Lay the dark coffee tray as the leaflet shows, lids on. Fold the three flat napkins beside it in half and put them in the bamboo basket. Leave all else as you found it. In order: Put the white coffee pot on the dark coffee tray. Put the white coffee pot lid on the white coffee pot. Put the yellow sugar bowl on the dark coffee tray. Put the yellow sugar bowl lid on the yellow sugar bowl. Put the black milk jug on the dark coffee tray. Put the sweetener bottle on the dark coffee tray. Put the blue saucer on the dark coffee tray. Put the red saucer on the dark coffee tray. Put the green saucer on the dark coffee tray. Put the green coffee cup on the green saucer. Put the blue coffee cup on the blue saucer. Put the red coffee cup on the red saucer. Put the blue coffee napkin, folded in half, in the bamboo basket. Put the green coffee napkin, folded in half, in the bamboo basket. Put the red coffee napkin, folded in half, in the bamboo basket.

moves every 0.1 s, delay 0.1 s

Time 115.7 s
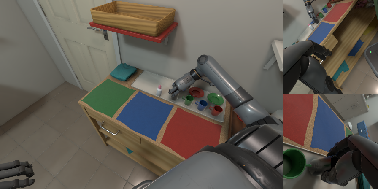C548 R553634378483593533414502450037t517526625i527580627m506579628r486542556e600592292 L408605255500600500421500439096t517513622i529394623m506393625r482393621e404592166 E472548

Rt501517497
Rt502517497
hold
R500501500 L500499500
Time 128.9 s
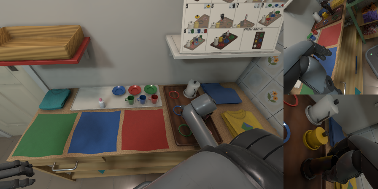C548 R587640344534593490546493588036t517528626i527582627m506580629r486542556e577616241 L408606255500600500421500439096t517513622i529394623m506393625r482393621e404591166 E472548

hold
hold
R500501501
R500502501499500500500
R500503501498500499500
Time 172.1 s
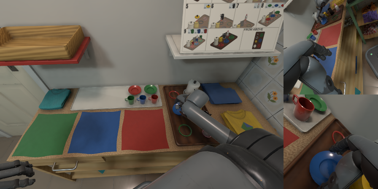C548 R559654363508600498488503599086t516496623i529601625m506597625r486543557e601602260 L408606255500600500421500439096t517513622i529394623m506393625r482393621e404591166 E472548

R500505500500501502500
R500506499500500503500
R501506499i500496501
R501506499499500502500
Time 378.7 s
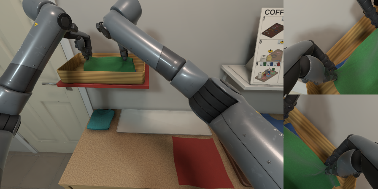C538 R480552391498599511483489598000t515540625i524552625m506552625r486543556e543548305 L436553391502599511475512404000t516461625i524447626m506449624r486457556e403567300 E506538

R500491490 L499491490
R500490489 L499490489
R500490489 L500490489
R500491489e506495501 L500491489
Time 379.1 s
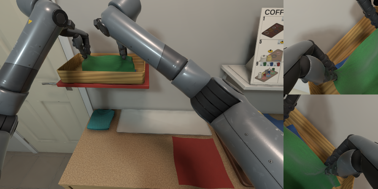C538 R479548387498599511483488598000t515540625i524552625m506552625r486543556e545548305 L436550388503599511475512404000t516461625i524447626m506449624r486457556e401566299 E506538

R500491489e507492501 L499491490499499500500
R500491489e506493500 L499491490e496495497
R500491490499499500500e505493500 L500491490
R500492491e505493500 L500492491
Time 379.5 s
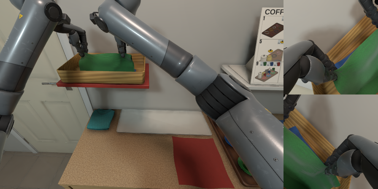C538 R479544382498599512483488598000t515540625i524552625m506552625r486543556e547545305 L436546383502599511476511404000t516461625i524447626m506449624r486457556e400564298 E506538

R500496495e503496500 L500496495
hold
R500500500
hold
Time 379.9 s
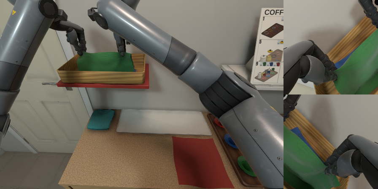C538 R479543380498599511483489598000t515541625i524552625m506552625r486543556e549544305 L436544381502599511476511404000t516461625i524447626m506449624r486457556e399564298 E506538

hold
hold
R500497498 L500497498
R499495497 L500495497
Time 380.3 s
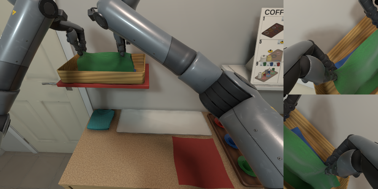C538 R479542380498599511483489598000t515541625i524552625m506552625r486543556e549544305 L436544381502599510476511404000t516461625i524447626m506449624r486457556e399563298 E506538

R499493496500501499500 L500493496
R500493495 L500494494
R500496493 L500496493
R500498492 L500499492
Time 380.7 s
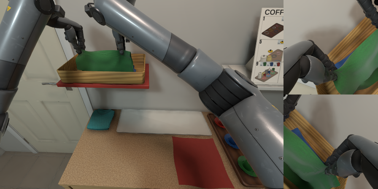C538 R479540378499599511483489598000t515541625i524552625m506552625r486543556e548542305 L436542379502599511476511404000t516461625i524447626m506449624r486457556e399563298 E506538

R500500492 L500500491499500499500
R500500491 L500500491
R500500492 L499500492
R500500493 L499500493
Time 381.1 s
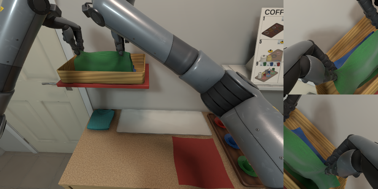C538 R478540374499599511483489598000t515541625i524552625m506552625r486543556e550544305 L436542375503599510476510404000t516461625i524447626m506449624r486457556e397564296 E506538

L500500496
hold
R501500500
hold
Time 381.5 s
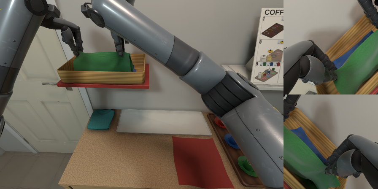C538 R479540373499599511483489598000t515541625i524552625m506552625r486543556e550544305 L436542374503599510476510404000t516461625i524447626m506449624r486457556e397564296 E506538

hold
hold
hold
hold
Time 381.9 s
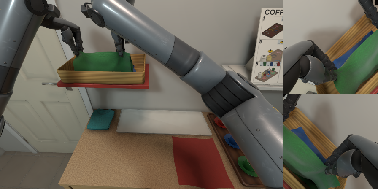C538 R479540373499599511483489598000t515541625i524552625m506552625r486543556e550544305 L436542374503599510476510404000t516461625i524447626m506449624r486457556e397564296 E506538

hold
hold
R500500496 L500502498501500501500
R500500492 L500505498
R500501491 L500506499
